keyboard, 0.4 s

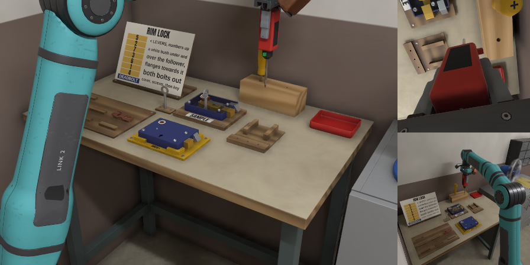R 189 335 1189, -1 100 1, 58 0 82, 42. Camera 582, 0 47 88, 100 0 0

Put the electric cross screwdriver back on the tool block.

> d53 f7 w40 e1 x10
